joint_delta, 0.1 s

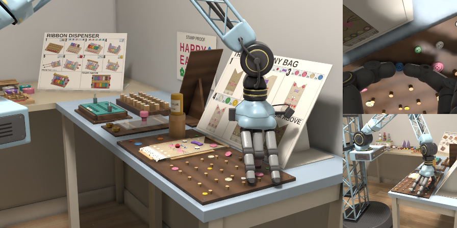R joints 9 49 -26 98 29 40 79, 676 -328 3, 0 -1 -100, -64 -77 1, 11, tips 0 -19 157, 30 118 163, 0 16 159, -30 122 159. Torso joints 476. Base. Camera -202 -1001 426, 64 72 -26, 75 -66 0

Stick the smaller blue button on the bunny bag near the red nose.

R500501500500500500500499t500499500i500503497m500499500r500495504 B500500500
